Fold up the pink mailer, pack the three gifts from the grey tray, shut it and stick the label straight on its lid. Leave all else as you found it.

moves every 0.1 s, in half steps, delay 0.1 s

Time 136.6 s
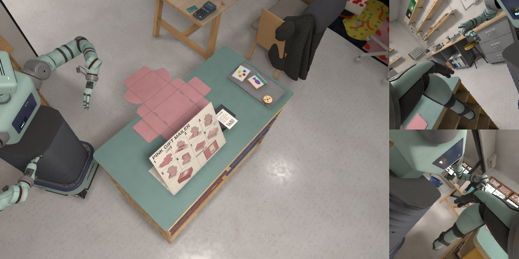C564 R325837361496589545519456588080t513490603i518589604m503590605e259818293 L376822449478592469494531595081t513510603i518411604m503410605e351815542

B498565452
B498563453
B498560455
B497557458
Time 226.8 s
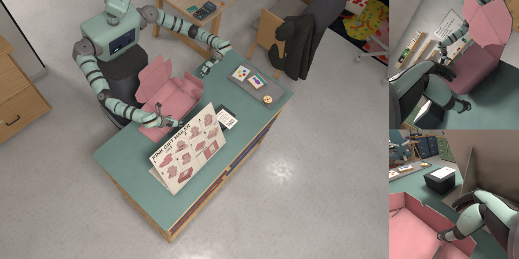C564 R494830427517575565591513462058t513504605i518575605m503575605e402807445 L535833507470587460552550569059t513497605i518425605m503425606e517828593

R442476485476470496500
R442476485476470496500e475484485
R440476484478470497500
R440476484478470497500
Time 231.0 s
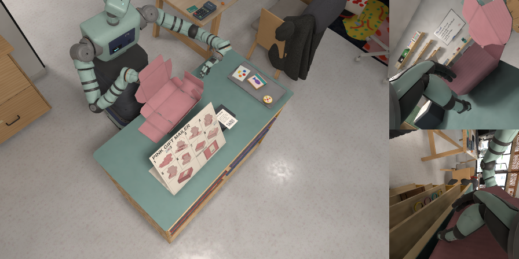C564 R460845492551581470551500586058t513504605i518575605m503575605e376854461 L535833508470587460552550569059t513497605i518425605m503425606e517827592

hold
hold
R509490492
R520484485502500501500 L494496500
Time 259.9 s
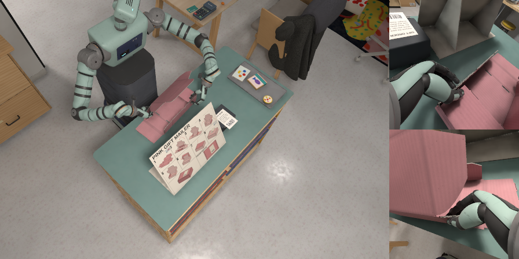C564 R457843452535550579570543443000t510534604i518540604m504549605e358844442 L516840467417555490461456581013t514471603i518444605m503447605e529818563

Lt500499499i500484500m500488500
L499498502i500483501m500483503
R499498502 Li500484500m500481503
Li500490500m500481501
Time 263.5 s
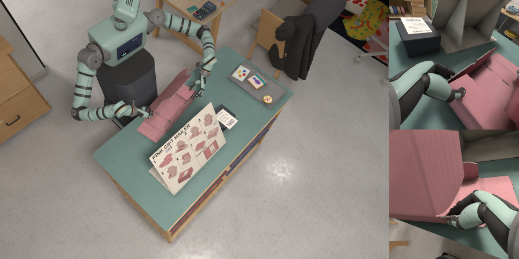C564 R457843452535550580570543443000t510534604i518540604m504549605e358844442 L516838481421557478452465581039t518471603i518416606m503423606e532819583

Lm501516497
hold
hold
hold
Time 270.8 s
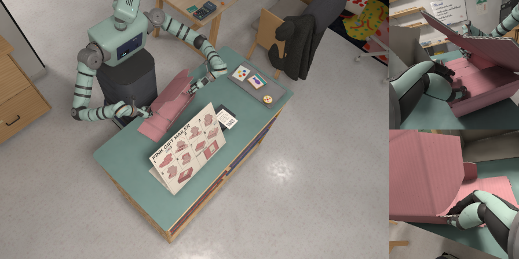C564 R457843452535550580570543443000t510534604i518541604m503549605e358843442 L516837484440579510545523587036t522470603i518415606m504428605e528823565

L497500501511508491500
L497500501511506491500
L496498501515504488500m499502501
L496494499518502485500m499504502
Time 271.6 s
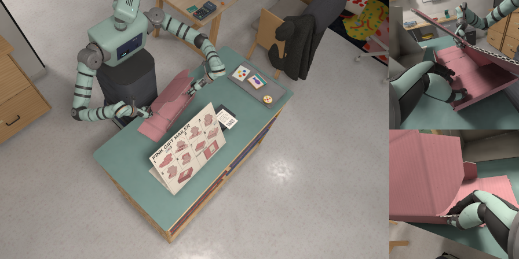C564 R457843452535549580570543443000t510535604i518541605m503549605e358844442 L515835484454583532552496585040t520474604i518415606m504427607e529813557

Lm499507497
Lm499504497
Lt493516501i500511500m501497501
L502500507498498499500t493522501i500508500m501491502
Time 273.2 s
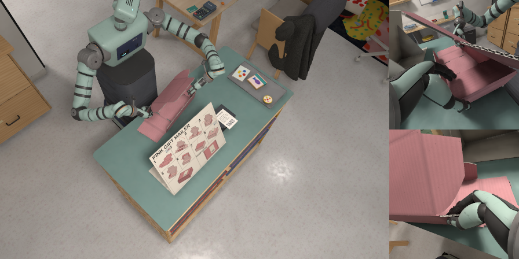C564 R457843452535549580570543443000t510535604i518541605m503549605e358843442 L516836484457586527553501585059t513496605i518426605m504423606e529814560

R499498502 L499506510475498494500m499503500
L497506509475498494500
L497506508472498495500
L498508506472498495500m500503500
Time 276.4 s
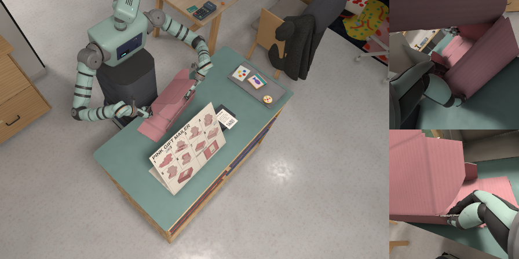C564 R457843452535549580570543443000t510535604i518541605m503549605e358844442 L513850484487599490554515583045t513481604i518424605m503423605e525834574

L503502509
L504502508500500500500
L503504505497500501500
hold
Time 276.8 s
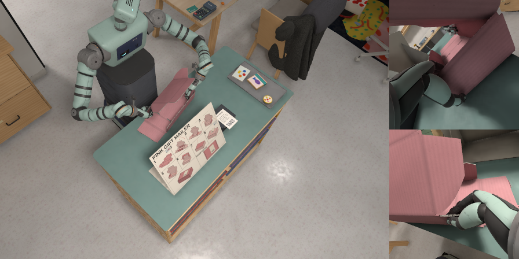C564 R457843452535549580570543443000t510535604i518541605m503549605e358844442 L514852485487599491554515583043t513480603i518425605m503424605e525834575

hold
L501500504
hold
hold
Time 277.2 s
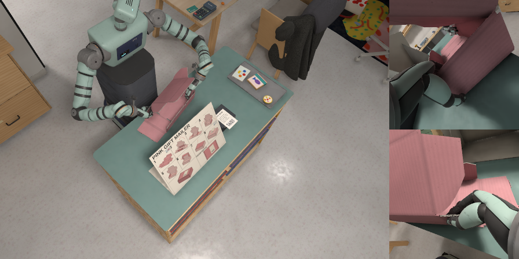C564 R457843452535549580570543443000t510535604i518541605m503549605e358844442 L514852485487599489554516582043t513480603i518425605m503424605e525835576

L501500503
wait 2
Lt500497500i499508500m500504500
Lt500495500
Lt500494499i499509500m500504500
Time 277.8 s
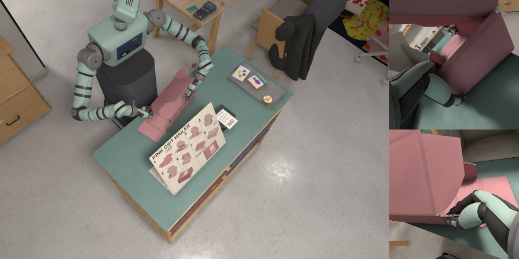C564 R457843452535549580570543443000t510535604i518541605m503549605e358844442 L514852485487599490554516582040t513479603i518426605m503425605e525835576

Lt500494499i500510500m500505500
Lt501494499i500511500m500506500
Lt501494498i499511499
Lt501492498i499511499m500505499
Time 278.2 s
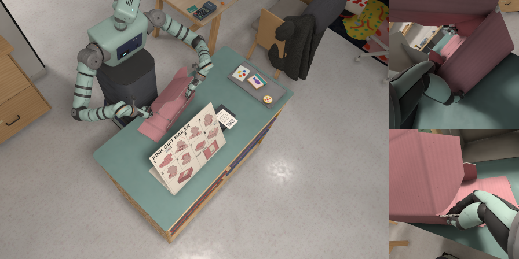C564 R457843452535549580570543443000t510534604i518541605m503549605e358844442 L514852485487599490554516582031t513473603i518430606m503429605e525835576

Lt501491497i499511498m500505499
Lt501490497i500512498m500505499
Lt501489496i500512498m500505499
Lt501487496i499512498
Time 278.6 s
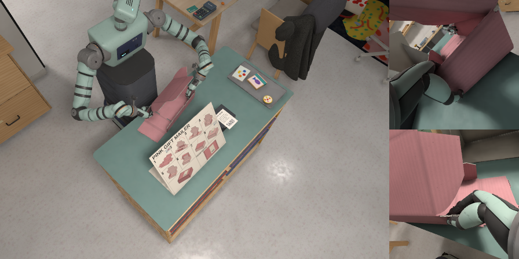C564 R457843452535550580570543443000t510534604i518541605m503549605e358844442 L514853485487599490554516582025t514471602i518434605m503433605e525835576

Lt501486495i499512498m500504499
Lt501486495i499513498m500505499
Lt501485495i500514498
Lt502484494i500514497m500505499
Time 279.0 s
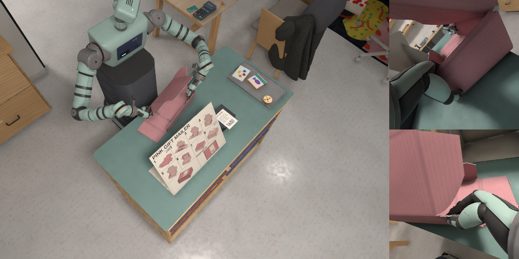C564 R457843452535550580570543443000t510534604i518541605m503549605e358844442 L514852485487599490554516583022t513470602i518436605m503435604e525835576

Lt502482493i500515497m500506499
Lt502481492i499516496m500506499
hold
Lt502480491i499517496m500507499
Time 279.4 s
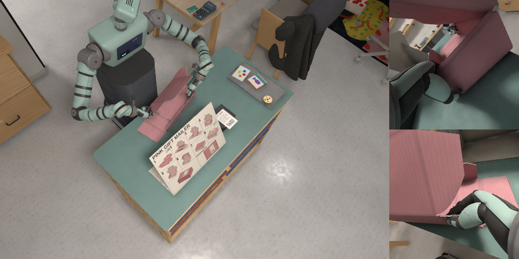C564 R457843452535550580570543443000t510534604i518541605m503549605e358844442 L514853485487599490554516583020t513469602i518437605m503436605e525835576

Lt503479490i500518495
Lt503478489i500519495m501507498
Lt503477489m501507498
hold
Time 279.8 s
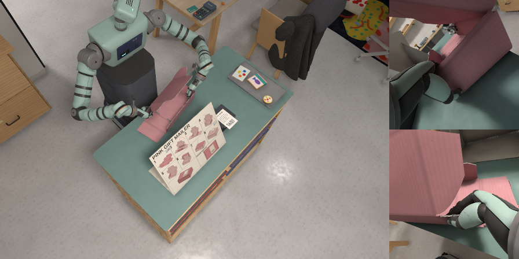C564 R457843452535550580570543443000t510534604i518541605m503549605e358843442 L514853485487599490554516583017t513468602i518439605m503438605e525835576

Lt503476488i499519494m500507498
Lt504475487i499520494
L496494501
L494492498t504474486i499521493m500508497
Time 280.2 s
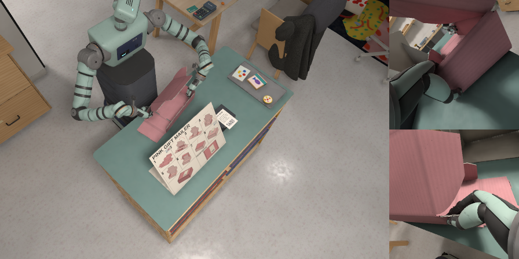C564 R457843452535550580570543443000t510534604i518540605m503549605e358843442 L515853485487599490554515583015t513467602i518439605m503439605e525835576

L495488496
L495486496t505473485i500521493
L494488498t506472484
L494490500
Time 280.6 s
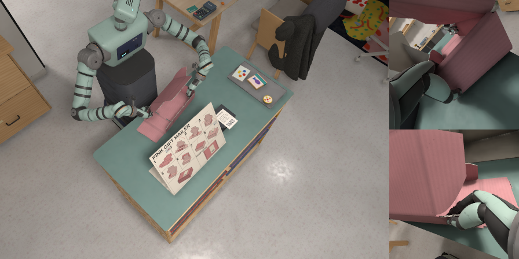C564 R457843452535550580570543443000t510534604i517540604m503549605e358843442 L514851485487599490554515583014t512467602i517441605m503440604e525834575

hold
hold
hold
L496494501
hold
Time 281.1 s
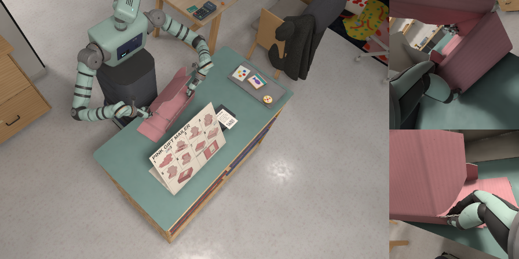C564 R457843452534550580570544443000t510534604i517540604m503549605e358843442 L514851485488599490554515583014t512467602i518441605m503440604e525834575

hold
L497500501
L499504504
L499504504
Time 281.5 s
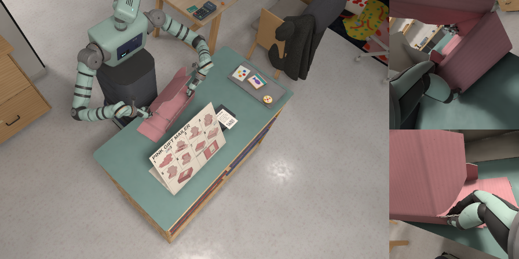C564 R457843452534550580570544443000t510534604i517540604m503549605e358843442 L514851485487599490554515583013t512466602i518441605m503440604e525834576

L499504504
hold
Lt505476485i499520492
hold
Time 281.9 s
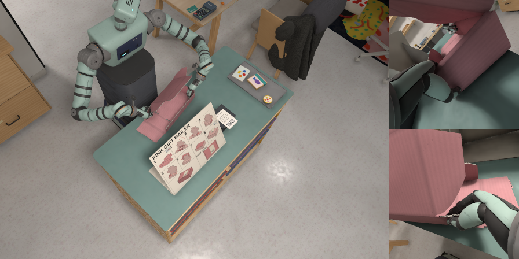C564 R457843452534550580570543443000t510534604i517540604m503549605e358843442 L515853485487599490554515583010t513464601i518441605m503440604e525835576

hold
hold
hold
L497500501t505482491i499516495m500504499
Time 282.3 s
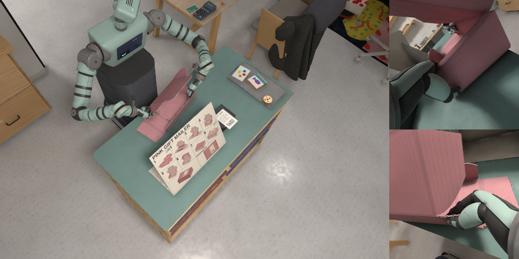C564 R457843452534550580570543443000t510534604i517540604m503549605e358843442 L515853486487599490554515583009t513463601i518442605m503441604e525835576

L499504502t504486493i499513496m500502500
L499506502t504489495i499511497m500501500
L497508501t503491496i500510497
L497512501t503492497i500509498m500501500
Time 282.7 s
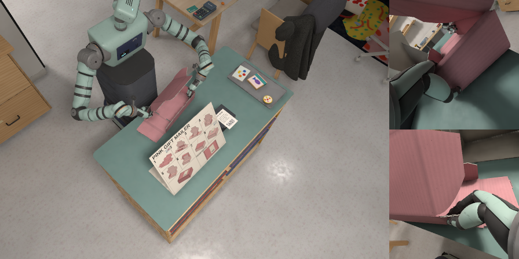C564 R457843452535550580570543443000t510534604i517540604m503549605e358843442 L515853486487599489554516583010t513464601i517441605m503440604e525835576

L499514502t503493498i500508498
L499514502m500500501
Lt503491498i500509498m500502500
hold
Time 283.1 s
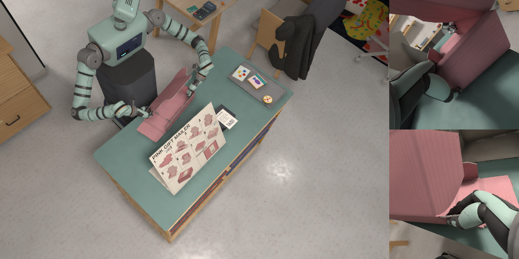C564 R457843452535550580570543443000t510534604i517540604m503549605e358844442 L515854486487599489554517582011t513464602i518441605m503440605e524836577

hold
L497508501t503488495i499511497m500503499
L498502499t504477488i499519494m500507498
L498500499t505473483i499522492m500509497
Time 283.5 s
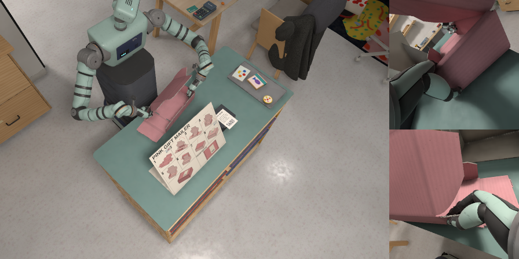C564 R457843452535550580570543443000t510534604i517540604m503549605e358844442 L515854486487599489554516582010t513464602i517442605m503441604e524836577

L496498499t505472482m500509497
L496496499t505472483i500520492
Lm501506498
Lt505472482
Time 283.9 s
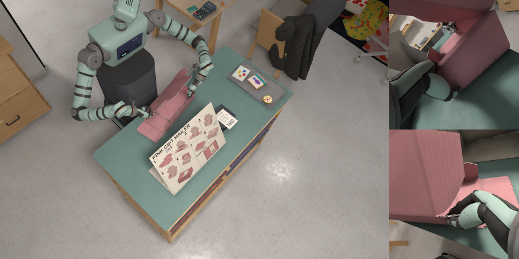C564 R457843452535550580570543443000t510534604i517540604m503549605e358843442 L515854485487599490554515583006t513463602i517445604m503444604e525835576

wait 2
L497500501t504479489i499515495m500504499
L497506501t503484492i500511496m500502499
L497510501t503487494i500509497m500500499
L497516501t502490496i500508498m500499500
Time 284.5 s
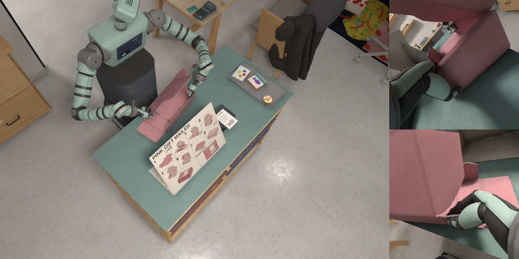C564 R457843452535550580570543443000t510534604i517540604m503549605e358843442 L515854485487599490554516583006t513463602i517445604m504444604e525835576

L497520501t502492497i500506498
L497524501t501492497m500501500
L499526502t501493498i500506499
L499528502t501493498i500505499e488520498
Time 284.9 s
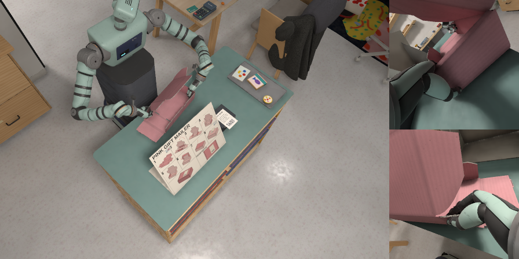C564 R457843452535550579570543443000t510534604i517540604m503549605e358843442 L515854485487599489554516583008t513464602i518445604m503443604e524836576

Lt501494498
L499528502i500503499
Li500502500
Lt501494498m500499500
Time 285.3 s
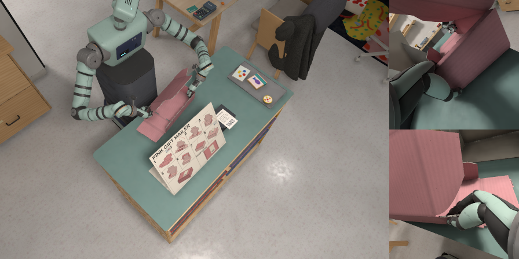C564 R457843452535550579570543443000t510534604i517540604m503549605e358844442 L515855485487599489554516582007t513465603i518447604m504444604e524836576

hold
Li500501499
hold
Rt518535477i499484491 L501520503t502487495i499506498m500502499
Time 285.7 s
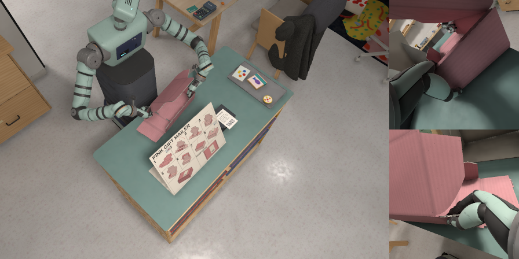C564 R457843452535550580570543443000t510534604i517540604m503549605e359844442 L515855485487599489554516582008t513465603i518447604m503443604e524837576

Rt518534478i499485492m501484490 L501512503t503478489i499512496m500506498
L499504502t504475487i499514495m500507498
Rt517533479i499486492 L499498502t504475486i500515494m500506498
Ri499486493m500484490 L502496501t504475486i500516494m500505499
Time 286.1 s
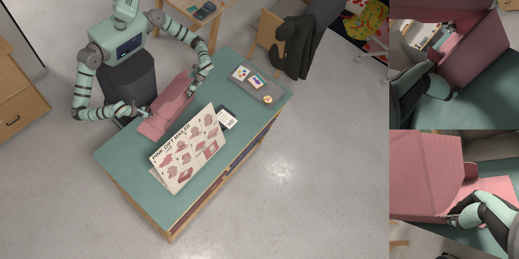C564 R457843452535550580570543443000t510534604i517541605m505548604e358843442 L515855485488599490554515583004t513464603i517448604m503446603e524836576

R503496503500502500500t517532480 L503496499499502502500
R505498504500504500500i498485492 L508496494499504502500
R509498505500506500500m501485491 L515496488500506500500
R513498504499508502500 L520498484498510499500
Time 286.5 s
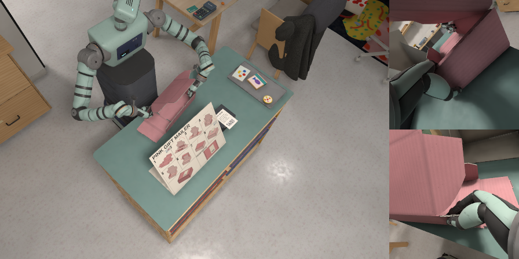C564 R458843452536550579569543442000t510534604i518540605m503549604e359844442 L516854485487599491555515582004t513464603i518448604m503447604e524835575

R516498503499512502500 L526496479497512501500
R518498504502512501500 L529496476498512499500
R518498504502512501500 L527498475498512499500
R518498504499512502500 L525496477500512500500
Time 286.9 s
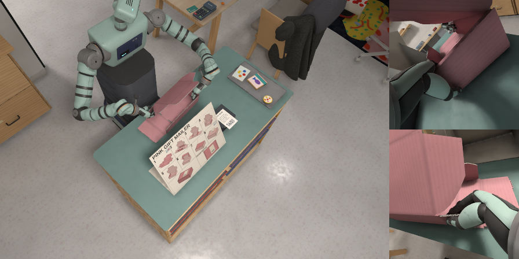C564 R461843452542549576564543437000t511534604i518541605m504549604e360844442 L522854480486599491562515577004t513464603i518448604m503447604e525832567

R515498505499512502500 L523496480500510500500
R513500504500510500500 L518498483498508499500
R509500505 L512496489498506499500
R505498504500502500500 L506496496498504499500
